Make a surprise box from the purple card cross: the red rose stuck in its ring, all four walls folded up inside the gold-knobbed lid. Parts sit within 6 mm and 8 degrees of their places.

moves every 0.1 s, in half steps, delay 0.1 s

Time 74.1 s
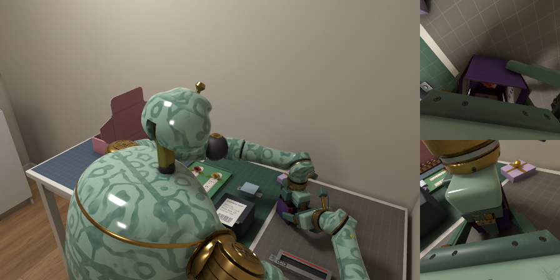C529 R577686453469550581593500536082e578663337 L575697457500600501532501405081e506634474

hold
L499500503
hold
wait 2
L498490501
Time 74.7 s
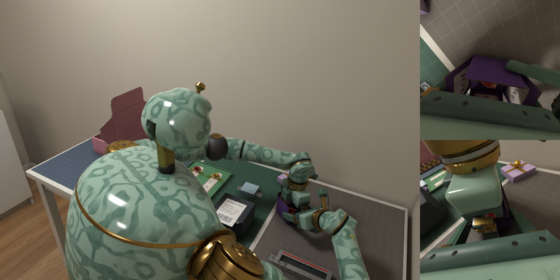C529 R577686453469550581593500536082e578663337 L575697457500600501532501405104e506634474

L500466500497500499500
L500442500
L499432498
L499442498
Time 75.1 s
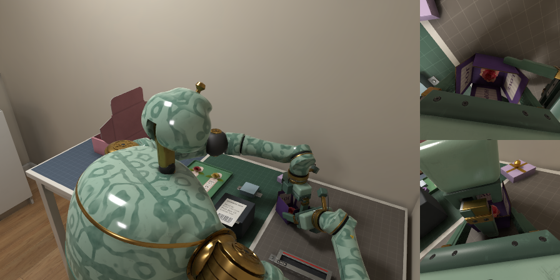C529 R577686453469550581593500536082e578663337 L576688458500600500532500405104e505630475

L499470498
R500500500
hold
hold
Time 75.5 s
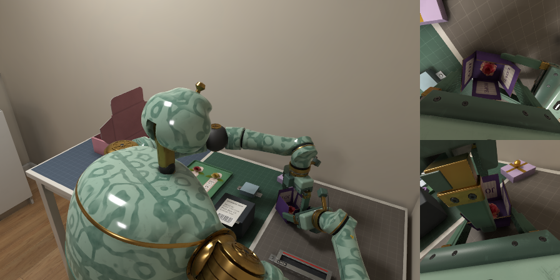C529 R577686453469550581593500536082e578663337 L576683457500600500532500405104e505626476

hold
hold
L497498499
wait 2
L499498498
hold
L499498498500500500490
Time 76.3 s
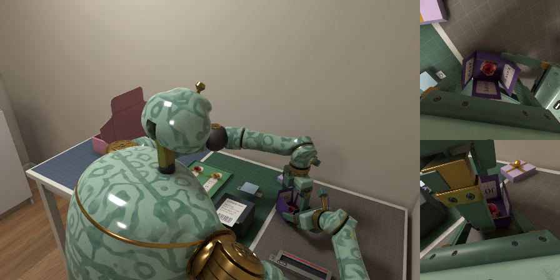C529 R577686453469550581593500536082e578663337 L575683457500600500532500405104e505625476

L499502498500500500490
L500508500500500500490
L498512501500500500460
L498512501500500500490
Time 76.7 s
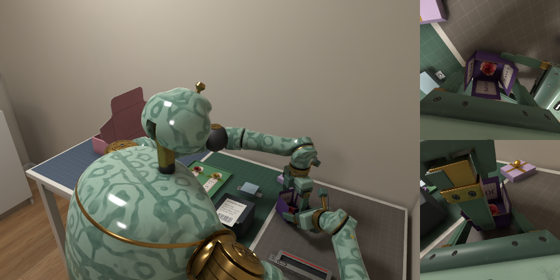C529 R577686453469550581593500536082e578663337 L575683457500600500532500405093e505626476

L497512499500500500490
L499512498500500500485
hold
hold
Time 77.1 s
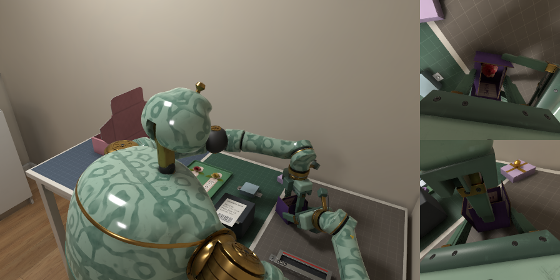C529 R577686453469550581593500536082e578663337 L575686457500600500532500405047e505628476

hold
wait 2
R497498499500500500491
hold
hold
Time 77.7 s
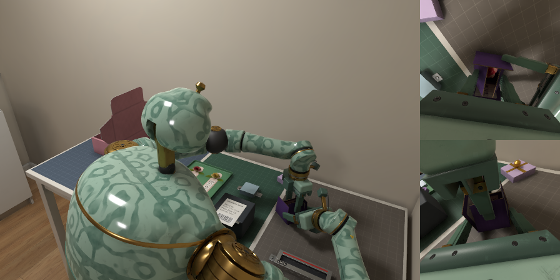C529 R577686453469550581593500536076e578663337 L575687457500600500532500405047e505628475

R500500500
hold
R500502500
R500504500500500500496
R500506500500500500509
hold
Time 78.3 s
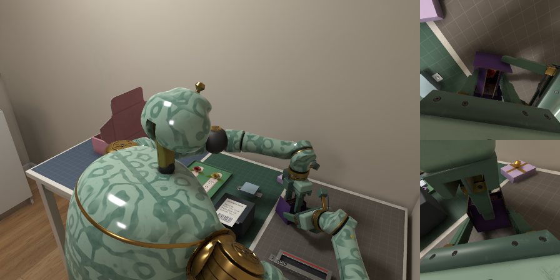C529 R577686453469549581593500536075e578663337 L575686457500600500532500405047e505628475

R500506500
hold
L500500500
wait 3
L500500500500500500505
hold
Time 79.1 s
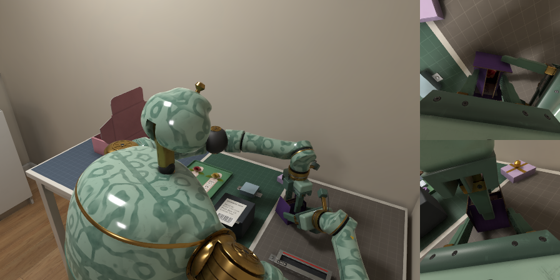C529 R577686453469549581593500536076e578663337 L575687457500600500532500405047e505628475

hold
hold
L499492498
L497476499499500498500
L498458504499500494500
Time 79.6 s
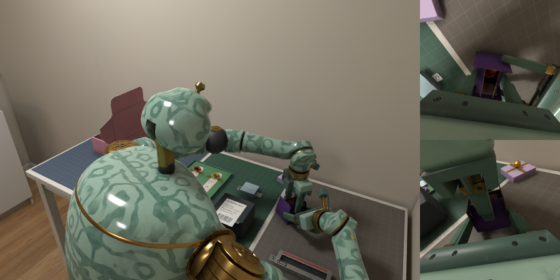C529 R577686453469549581593500536076e578663337 L575686457500600500532500405052e505627475

L499440510499500491500
L504434530501500486500
L514454566506500478500
L521476594510498473500
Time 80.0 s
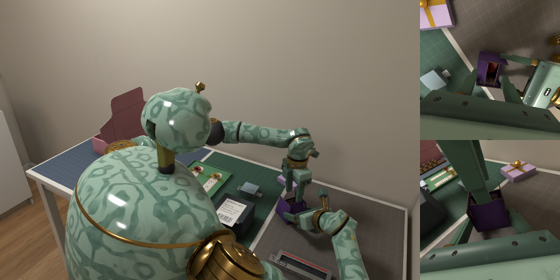C529 R577686453469549581593500536076e578663337 L576674460507600500532497405052e502622481

L526490606513498471500
L526500606512498469500
L525512604512496469500
L524520602513496471500e466542532
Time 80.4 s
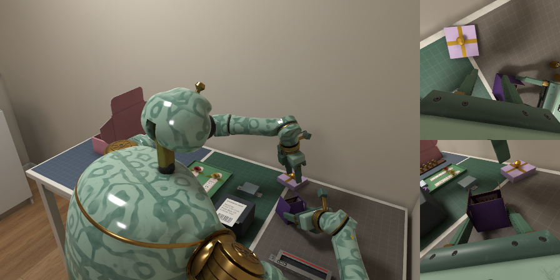C529 R577686453469549581593500536076e578663337 L581671482528596508532498405052e494623491

L522528592512498474500
L518530578510498478500
L512522556508498481500
L508514533504498488500
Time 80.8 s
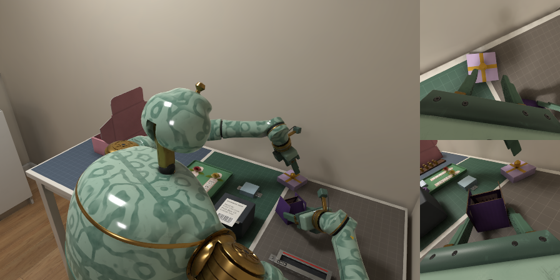C529 R577686453469549581593500536076e578663337 L585677502546587516534500406052e488631496

hold
L501502502
hold
hold
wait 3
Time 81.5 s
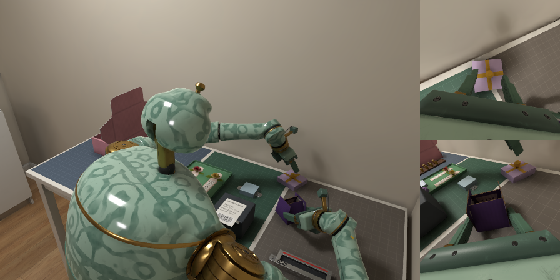C529 R577686453469549581593500536076e578663337 L586679506550585518534500406052e487634497

L504514502
L508530502
L511538503
L511536503
L508532502
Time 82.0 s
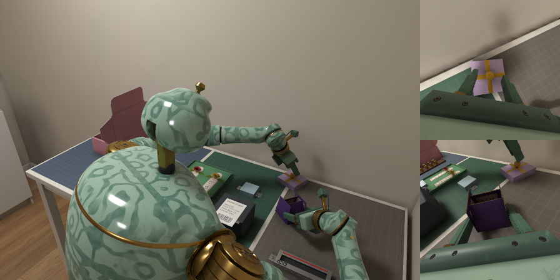C529 R577686453469549581593500536076e578663337 L588684507550585518534500406052e488636495

L507524500
L503514501
hold
hold
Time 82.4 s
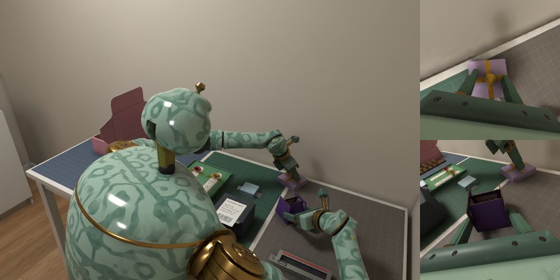C529 R577686453469549581593500536076e578663337 L590689507550585518534500406052e490639493

L500500500500500500467
hold
hold
hold
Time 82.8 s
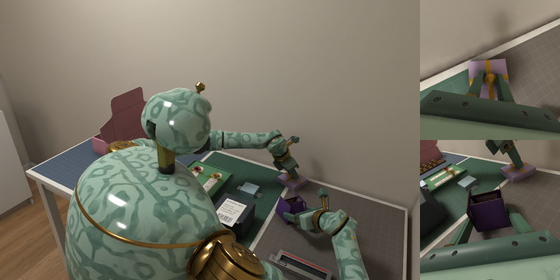C529 R577686453469549581593500536076e578663337 L590690507550585518534500406021e490639493

L500498500
L500498500500500500497
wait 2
L500482500
L499466498
L495454487500502500500
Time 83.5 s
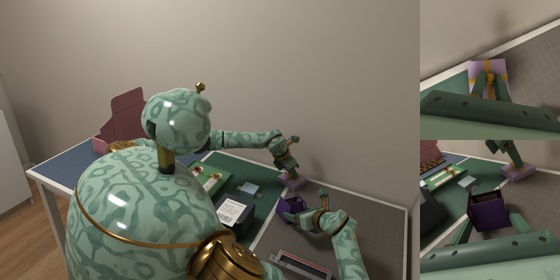C529 R577686453469549581593500536076e578663337 L590688507550585518534500406021e490638493

L490448471500506500500
L486444450500512500500
L483444429500514500500
L478448417500516500500
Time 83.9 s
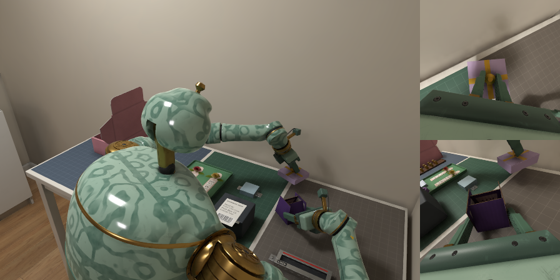C529 R577686453469549581593500536076e578663337 L588677501551584516530500404021e488633496

L477452411501518502500
L476460409501518502500
L477466407498520501500
L475476403498520501500
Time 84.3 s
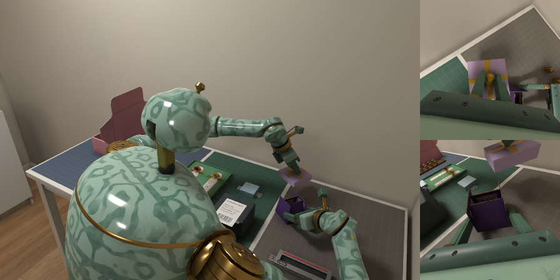C529 R577686453469549581593500536076e578663337 L583667482553584510518501402021e486627498

L475486403498520501500
L477504416500518500500
L483518433500514500500
L492526463
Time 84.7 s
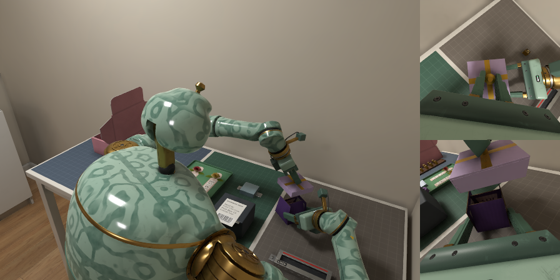C529 R577686453469549581593500536076e578663337 L578664462554584502503500400021e487626497

L498526489
L499516498
hold
L500500500
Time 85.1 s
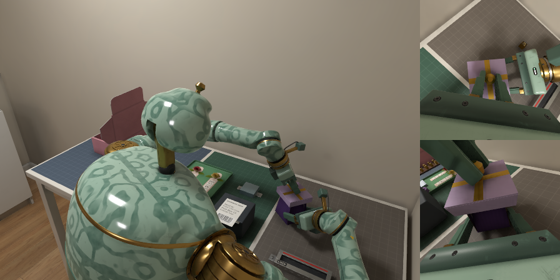C529 R577686453469549581593500536076e578663337 L577669457553585500500500400021e488629497

hold
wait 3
L497506499498496501500
L497514499498494501500
L498518501498496501500
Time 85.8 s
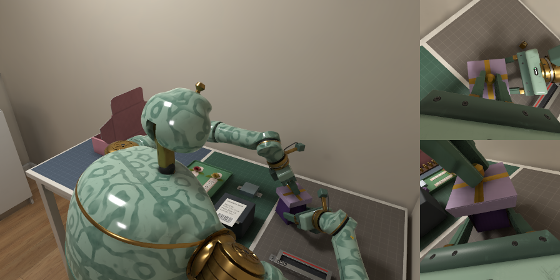C529 R577686453469549581593500536076e578663337 L576670457553585500502499400021e488629497

L500520500500498500500
L500520500500498500500
L499516498
L500508500
